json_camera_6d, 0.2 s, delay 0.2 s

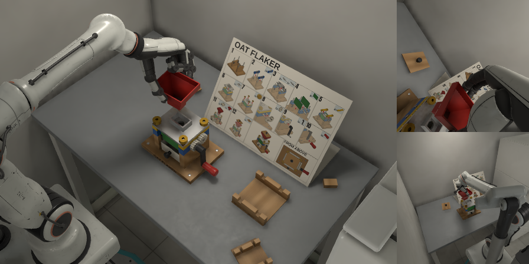R -68 -135 1371, 35 75 57, 59 -64 48, 85, tips 21 13 177, 34 119 178, 9 119 178, -14 61 79, -31 60 72. Base. Camera 2101, -2 -63 -78
{"arm": {"position": [-0.068, -0.135, 1.371], "rotation": [-0.725, -0.168, 0.668, 0.594, -0.642, 0.485], "gripper": 0.085, "thumb": [0.021, 0.013, 0.177], "index": [0.034, 0.119, 0.178], "middle": [0.009, 0.119, 0.178], "ring": [-0.014, 0.061, 0.079], "little": [-0.031, 0.060, 0.072]}, "base": [0.000, 0.000, 0.000]}

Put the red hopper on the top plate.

{"arm": {"position": [-0.058, -0.102, 1.359], "rotation": [-0.669, -0.210, 0.713, 0.670, -0.586, 0.455], "gripper": 0.070, "thumb": [0.022, 0.033, 0.175], "index": [0.033, 0.110, 0.177], "middle": [0.009, 0.109, 0.177], "ring": [-0.014, 0.061, 0.079], "little": [-0.030, 0.060, 0.072]}, "base": [0.000, 0.000, 0.000]}
